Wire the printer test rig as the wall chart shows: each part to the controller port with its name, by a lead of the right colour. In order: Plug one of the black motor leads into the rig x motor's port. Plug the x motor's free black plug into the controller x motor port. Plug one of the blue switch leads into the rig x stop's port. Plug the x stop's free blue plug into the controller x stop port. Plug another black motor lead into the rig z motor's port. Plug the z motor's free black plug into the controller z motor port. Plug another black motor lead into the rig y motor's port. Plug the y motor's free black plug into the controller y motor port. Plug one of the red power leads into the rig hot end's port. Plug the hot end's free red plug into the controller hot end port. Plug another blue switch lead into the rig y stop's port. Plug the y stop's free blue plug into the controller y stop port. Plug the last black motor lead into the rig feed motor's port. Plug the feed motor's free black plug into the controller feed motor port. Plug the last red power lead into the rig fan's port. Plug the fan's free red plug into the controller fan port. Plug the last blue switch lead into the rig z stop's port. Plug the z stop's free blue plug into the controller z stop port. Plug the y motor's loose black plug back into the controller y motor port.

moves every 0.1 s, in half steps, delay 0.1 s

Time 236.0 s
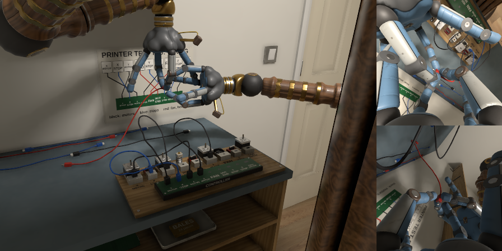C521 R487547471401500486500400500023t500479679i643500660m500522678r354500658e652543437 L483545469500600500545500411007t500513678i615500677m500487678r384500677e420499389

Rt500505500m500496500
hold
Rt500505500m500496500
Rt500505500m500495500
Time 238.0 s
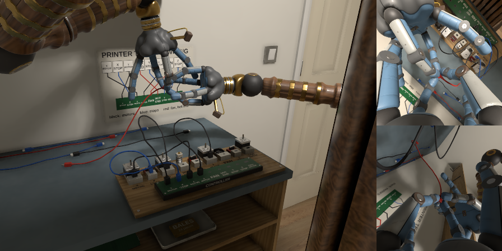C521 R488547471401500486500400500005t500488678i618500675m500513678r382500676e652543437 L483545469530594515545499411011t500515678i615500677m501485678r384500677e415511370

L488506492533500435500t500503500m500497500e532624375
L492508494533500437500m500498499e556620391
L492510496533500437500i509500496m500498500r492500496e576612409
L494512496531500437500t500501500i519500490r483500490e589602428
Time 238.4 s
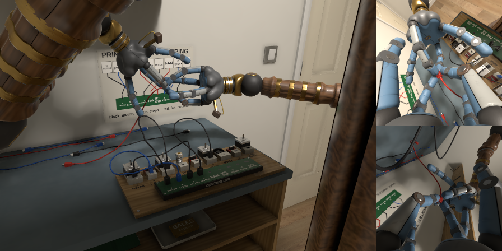C521 R487547470401501486499400500005t500488678i616500677m500513678r383500677e652543437 L482546468565568532545500411016t500518678i616500677m501483678r383500677e421531351

L496512496531498435500i523500486m500498501r480500488e599592450
L498514496533498435500t500501501i519500487r484500489e603578470
L498514498533500435500i512500491r487500490
L500512498529500443500i507500494r490500492
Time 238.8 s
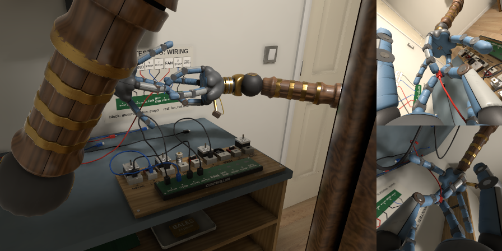C521 R487547470401500486499400500005t500488678i616500677m500513678r383500677e652543437 L481547468588520544545500411018t500519679i640500663m501481678r363500665e443551338

L502510498521500458500i504500496
L502506498510500476500
L500502498504500490500i505500496
Li503500497
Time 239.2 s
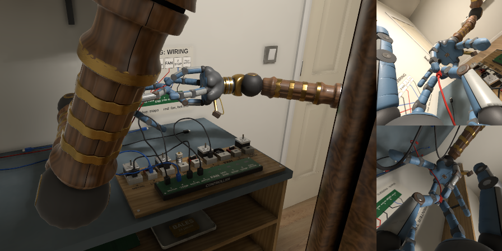C521 R487547471401500486500400500005t500488678i616500677m500513678r383500677e652543437 L481548468589490545545500411019t500519679i642500661m501481679r355500658e456558339

Li504500496
hold
L502498498i501500499
hold
L504496498
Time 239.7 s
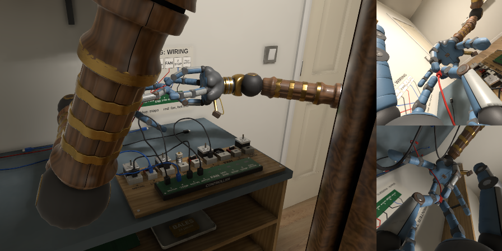C521 R487547470401500486500400500005t500488678i616500677m500513678r383500677e652543437 L481548468589489545545500411019t500519679i646500657m501481679r355500658e456558339

hold
L502498496
hold
hold
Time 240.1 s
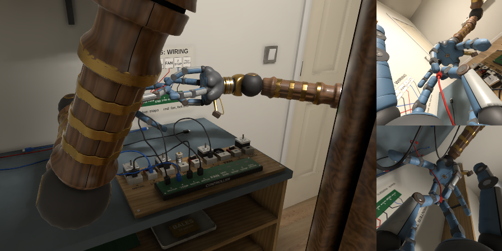C521 R487547470401500486500400500005t500488678i616500677m500513678r383500677e652543437 L481547468589489545545500411019t500519679i646500657m501481679r355500658e456558339

Lt500497500m499502500
Lt500495500m499504500
Lt500494500m500505500
Lt500494500m500505500
Lt500494500m500505500
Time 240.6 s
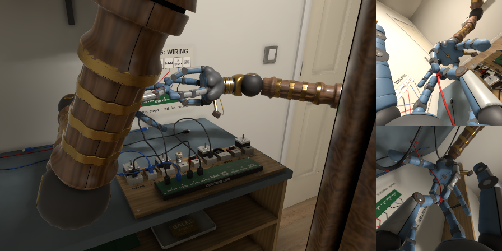C521 R487547470401500486500400500005t500488678i616500677m500513678r383500677e652543437 L481547468589489545545500411010t500514679i646500657m500484679r355500658e456558339

Lt500494497i499500501m500508496
Lt500480487i494500505m500528482r505500504
Lt500468477i492500506m500544465r508500506
Lt500465473i492500506m500548459r508500506
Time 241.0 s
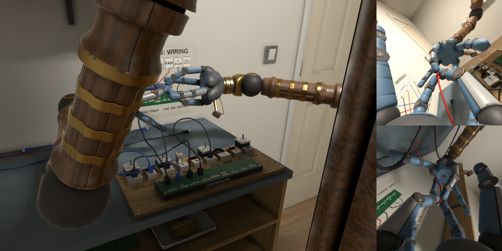C521 R487547470401500486500400500005t500488678i616500677m500513678r383500677e652543437 L481547468589489545545500411006t500512679i644500659m500486679r355500659e456558339

Lt500466474i492500506r508500506
Li492500506r508500506
Li492500505r508500505
Li492500505r508500505
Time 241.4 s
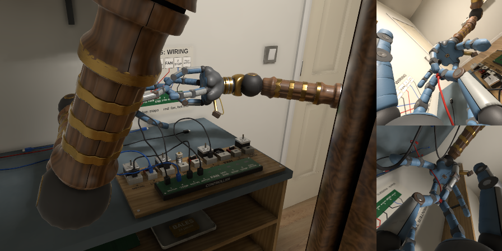C521 R487547470401500486500400500005t500488678i616500677m500513678r383500677e652543437 L481547468589489545545500411004t500511679i634500666m500486679r366500666e456559339

Li492500505r508500505
Li492500505r508500505
Li492500504r508500504
L498500498i491500504r509500504
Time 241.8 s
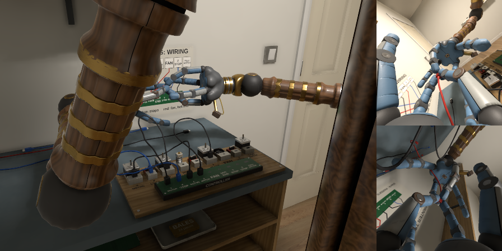C521 R487547470401500486500400500005t500488678i616500677m500513678r383500677e652543437 L481547468589489545545500411004t500511679i623500673m500486679r377500673e456559339

hold
hold
Rt500520488m500473481
Rt500508496m500489494
Rt500499500m500501500
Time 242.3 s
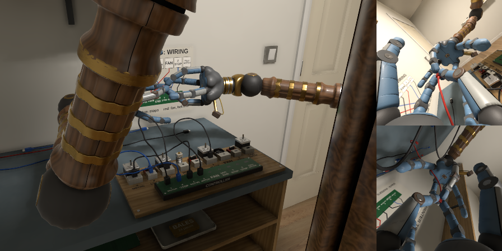C521 R487547471401500486499400500005t500488679i616500677m500513678r383500677e652543437 L481548468589489545545500411004t500511679i616500676m500487679r384500676e456558339

Rm500501500
Rt500499499m500501499
Rt500499499m500502499
Rt500495499i504500498m500505499r496500498
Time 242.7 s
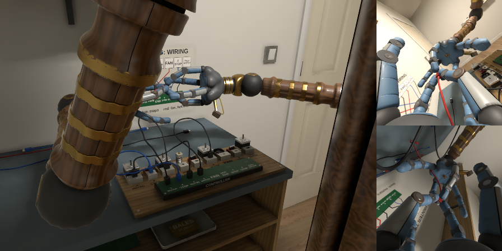C521 R487547470401500486500400500010t500485679i616500677m500515678r383500677e652543437 L481548468589489545545500411004t500511679i616500676m500487679r384500676e456558339

Rt500492499i516500491m500507500r484500491
Rt500494500i521500488m500505501r479500487
Ri520500487r480500486
Ri514500490r486500490
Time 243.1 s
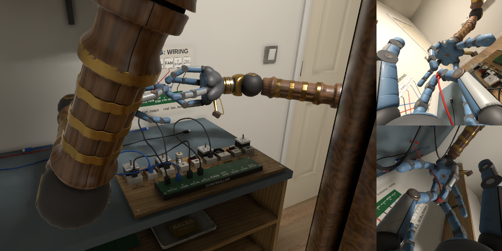C521 R487547470401500486500400500023t500478678i634500668m500521678r367500668e652543437 L481548468589489545545500411004t500511679i616500676m500487679r384500676e456558339

R510498498i506500495r491500493
R524498500i508500493r494500495
R552498505i505500496e532496481
R582498509i505500496e551492467 L502498496
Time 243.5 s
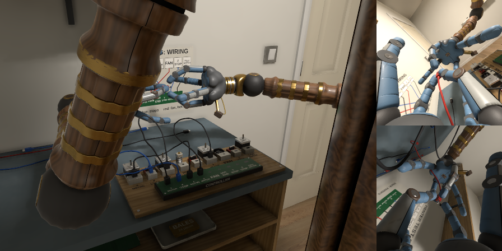C521 R491547471401500487500400500024t500478679i642500661m500522679r355500659e657543434 L481548468589489545545500411004t500511679i616500676m500487679r384500676e456558339

R610498514e565490453 L506500492504508510500
R628496518e569486447 L510504484508518524500
R630490528e565478453 L512510476513530542500
R623484538i502500498e555474467 L517514468519542558500
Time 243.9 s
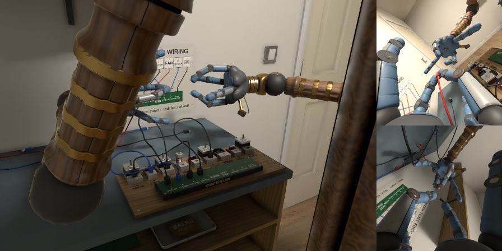C521 R516547475401501487499400500024t500478679i644500659m500522679r354500658e672539422 L483549466593499536536509407004t500511679i616500676m500487679r384500676e448554342

R597484538e538478483 L521516464523548564500
R565486529e522486494 L523516462523548566500
R534490515i503500497e508494500 L525514460521548568500
R512494502e498498504 L527514460521550568500
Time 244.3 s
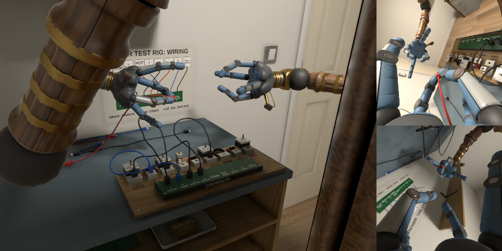C521 R535544483401501487499400500024t500478679i644500660m500522679r354500658e679536419 L488555457590542506491532406004t500511679i616500676m500487679r384500676e431540351

Re496500504 L527516458521550566500
L529518459521548566500e455434549
L531518459523548566500
L529518459521548566500
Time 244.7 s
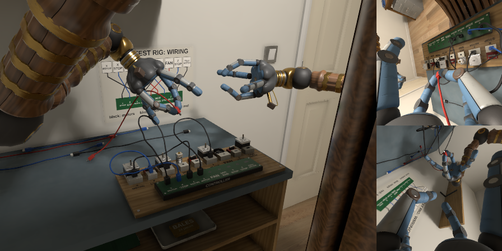C521 R535544483401500486500400500024t500478679i644500660m500522679r354500658e679536419 L493560448556582488442529424004t500511679i616500676m500487679r384500676e422527361

L529522461519544562500
L527532462519540556500e493448560
L519554472513530538500e487446548
L508576484506516520500e494470524
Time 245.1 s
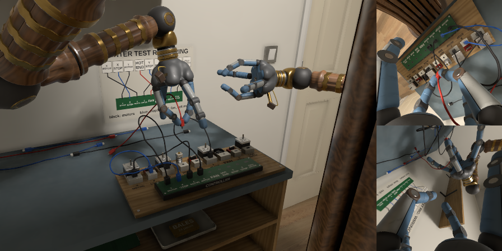C521 R536544483401500486500400500024t500478679i644500660m500522679r354500658e679536419 L497568440510599491413505451004t500511679i616500676m500487679r384500676e419515373

L500582492502506508500e506506502
L500576494e510524488
L500556496
L500534498
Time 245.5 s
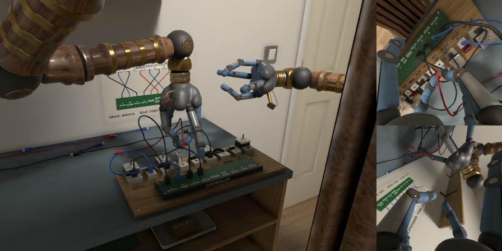C521 R535544483401500486500400500024t500478679i644500660m500522679r354500658e679535419 L498584439504600492411500455004t500511679i616500676m500487679r384500676e420517372

L500516498
hold
hold
hold
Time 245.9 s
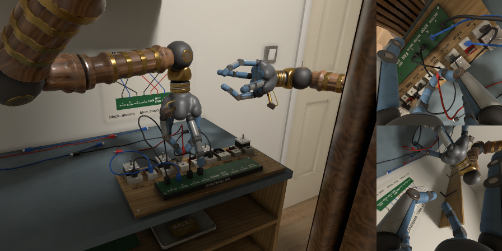C521 R536544483401500486500400500024t500478679i644500660m500522679r354500658e679535419 L498589439504600492411500455004t500511679i616500676m500487679r384500676e421519371

hold
hold
R498498496
hold
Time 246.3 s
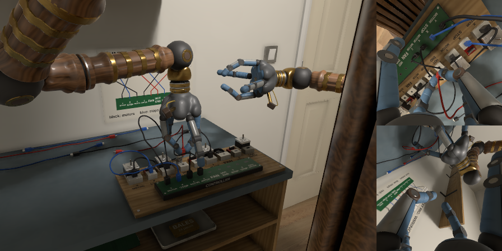C521 R535544483401500486500400500024t500478679i644500660m500522679r354500658e679535419 L498589439504600492411500455004t500511679i616500676m500487679r384500676e421519371

hold
hold
L500512494
L502524494
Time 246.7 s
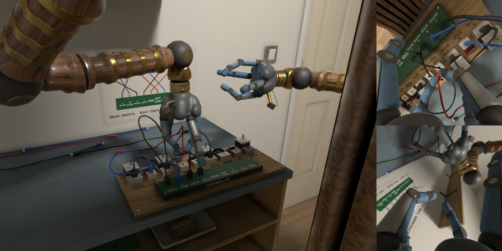C521 R535544483401500486500400500024t500478679i644500660m500522679r354500658e679535419 L498589439504600492411500455004t500511679i616500676m500487679r384500676e421519371

L502524496
L500518496
L498514496
L498512498
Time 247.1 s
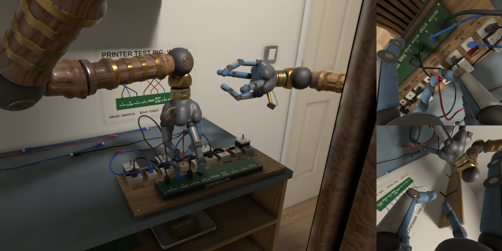C521 R535544483401500486500400500024t500478679i644500660m500522679r354500658e679535419 L498594439504600492411500455004t500511679i616500676m500487679r384500676e422521370

L500510498
L500510498
hold
hold
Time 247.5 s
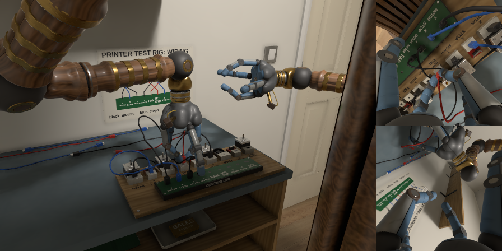C521 R535544483401500486500400500024t500478679i644500660m500522679r354500658e679535419 L498595439504600492411500455004t500511679i616500676m500487679r384500676e422521370

hold
L500508496
L500512496
L500514496
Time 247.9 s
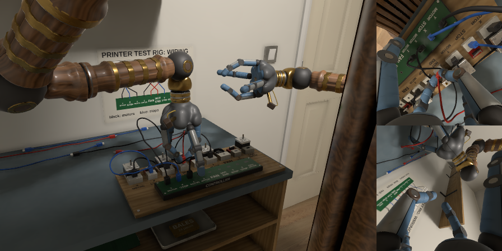C521 R535544483401500486500400500024t500478679i644500660m500522679r354500658e679535419 L498596439504600492411500455004t500510679i616500676m500486679r384500676e422522370

L500514496
hold
R498498498
hold
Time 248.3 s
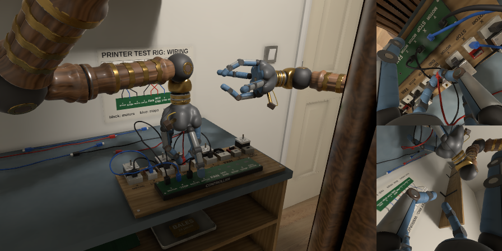C521 R535544483401500486500400500024t500478679i644500660m500522679r354500658e679535419 L498597439504600492411500455004t500510679i616500676m500486679r384500676e422522370

hold
Lt500502496i494500501m500502496r507500502
L500508498t500512500m500492501r509500503
Lt500512500i494500501r509500503
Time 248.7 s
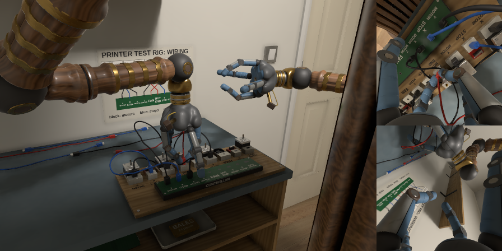C521 R535544483401500486500400500024t500478679i644500660m500522679r354500658e679536419 L498597439504600493411500455005t500511678i614500677m500486679r385500677e422522370

Lt500512499i493500501m500491500r508500502
Lt500506501i493500501m500493501r507500501
Lt500501501i493500501m500497500r506500500
L498498496t500499502i493500501m500499501r506500500
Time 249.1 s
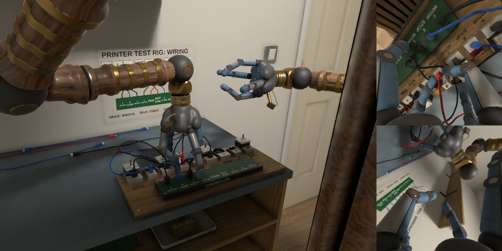C521 R535544483401500486500400500024t500478679i644500660m500522679r354500658e679535419 L498598439504600492411500455027t500524677i604500678m500477678r398500680e423522370

Lt500498501i494500500r506500500
Li496500500r507500500
Lr507500500
Lr507500500
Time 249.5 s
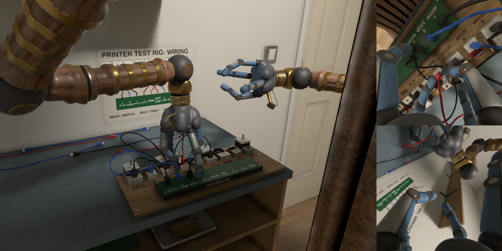C521 R535544483401500486500400500024t500478679i644500660m500522679r354500658e679535419 L498598439504600492411500455025t500522679i597500679m500477679r405500680e422522369

Lr507500499
Lr506500499
Lr504500499
hold
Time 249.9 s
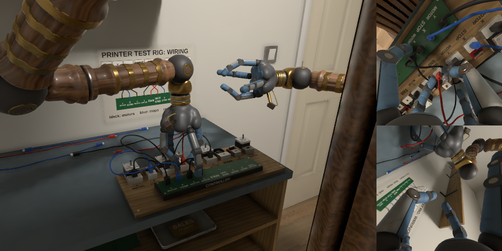C521 R535544483401500486500400500024t500478679i644500660m500522679r354500658e679535419 L498598439504600492411500455025t500522679i597500679m500478679r414500679e422522370

hold
L498482498
L498462498
L498446496504500502500
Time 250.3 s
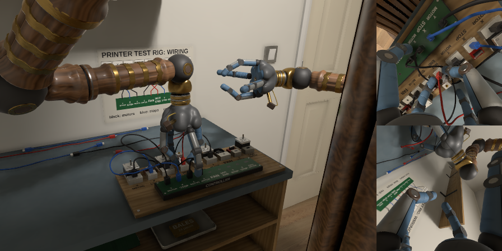C521 R535544483401500486500400500024t500478679i644500660m500522679r354500658e679535419 L498596439504600492411500455025t500522679i597500679m500477679r415500679e422522370

L498438496508500504500e486474510
L500436498510500504500e484472510
L500440496510500504500
L498444500
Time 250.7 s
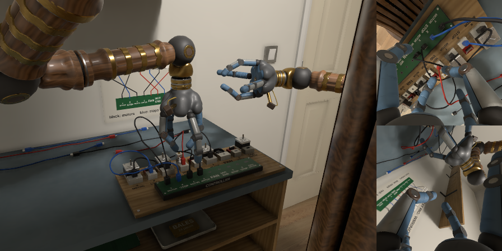C521 R535544483401500486500400500024t500478679i644500660m500522679r354500658e679536419 L498582439501600499411500455025t500522679i597500679m500477679r415500679e418516371

L494442504500498502500
L484424516500494500500
L465408527500488500500
L443414543498476500500e482454516
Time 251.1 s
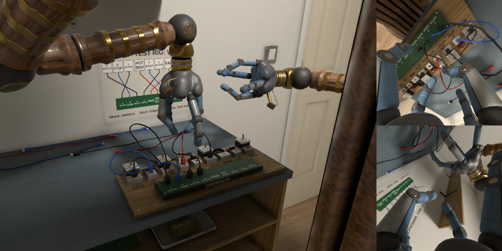C521 R535544483401500486500400500024t500478679i644500660m500522679r354500658e679536419 L495566442500600501412500452025t500522679i597500679m500477679r415500679e416509374

L427430555500468500500e482454512
L435450547500472500500e478450510
L453468531500480500500e478446510
L476484516e486464506
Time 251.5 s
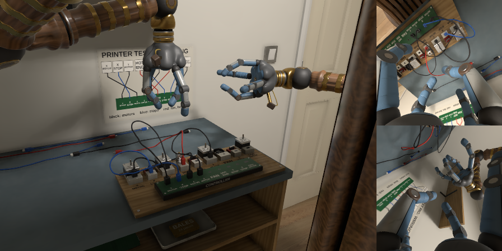C521 R535544483401500486500400500024t500478679i644500660m500522679r354500658e679536419 L483554451500600500423500436025t500522679i597500679m500477679r415500679e412501376

hold
hold
L500498496
hold
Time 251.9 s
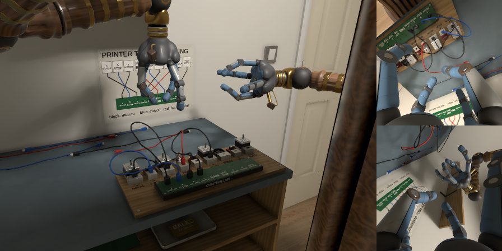C521 R535544483401500486500400500024t500478679i644500660m500522679r354500658e679536419 L480552453500600500426500433025t500522679i597500679m500477679r415500679e411496377

hold
L476504498500514500500t500495500i549500479m500505500r444500483
L450508499500534500500t500492496i546500481m500512494r441500481
L428510499500552500500t500499500i538500480m500502500r451500479
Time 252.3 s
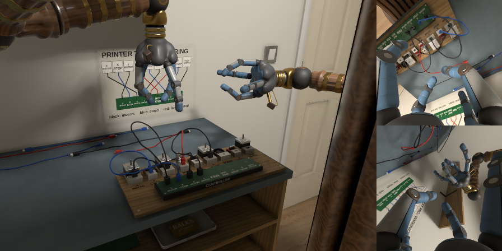C521 R535544483401500486500400500024t500478679i644500660m500522679r354500658e679536419 L474553454500600500418500443016t500518678i635500666m500482678r371500670e409495374

L416512498500566500500t500496498i510500492m500507497r484500489
L416516498500572500500t500504502i505500495m500495503r495500495e471470459
L422522499502572500500t500498499i503500497m500504498r499500499e473458467
L434538503502574500500t500488493i499500501m500518489r501500501e478466476
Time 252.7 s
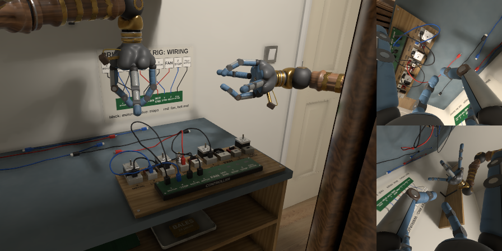C521 R535543483401500486500400500024t500478679i644500660m500522679r354500658e679535419 L456557454500600500400500493015t500518678i643500660m500484677r357500661e402488365

L450566509500578500500t500499500i503500497m500502500r497500497e494494490
L464586513500580500500t500493496i501500499m500510494r499500499e504510502
L478592518502582500500t500508505i504500496m500489507r497500497
L481584528502584500500t500505504r495500496
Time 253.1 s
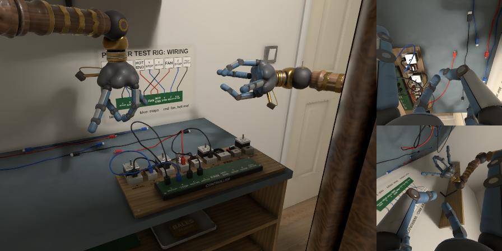C521 R535544483401500486500400500024t500478679i644500660m500522679r354500658e679535419 L448572456501600499411501546000t500511674i641500662m500493673r358500661e401487364

L477568546502580502500t500506504
L473554556502572502500r496500496
L475540552502556500500r499500499e523500546
L481526540504538500500
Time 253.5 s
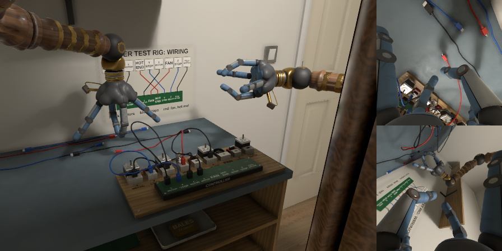C521 R535544483401500486500400500024t500478679i644500660m500522679r354500658e679535419 L442587467500600498451502587015t500518679i642500661m500483679r354500658e406490372

L490510520504520500500
hold
hold
L502498498
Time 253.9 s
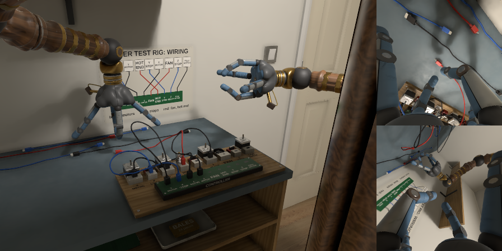C521 R535543483401500486500400500024t500478679i644500660m500522679r354500658e679535419 L440589471501600500463500593015t500518679i642500661m500483679r354500657e408490376

hold
hold
L500516498t500503500m500496500
L500534498500502500500
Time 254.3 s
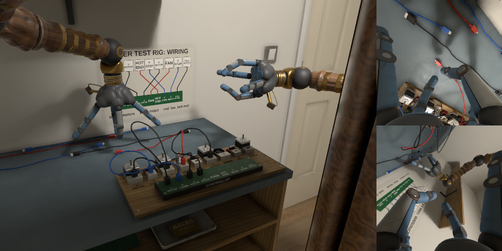C521 R535544483401500486500400500024t500478679i644500660m500522679r354500658e679536419 L440591471500600500463500593016t500518679i642500661m500482679r354500657e408491376

L500540498
L498538500
L500538500
L502536498
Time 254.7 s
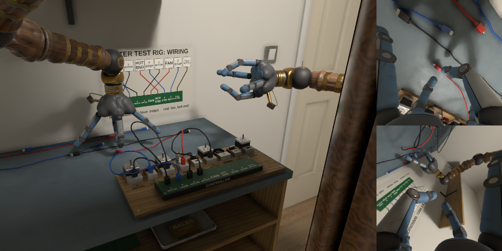C521 R535544483401500486500400500024t500478679i644500660m500522679r354500658e679535419 L440599472501600499464501593022t500521679i642500661m500479679r354500658e410495377

L500528498
L500520496
L500512496
L500506498e504498508
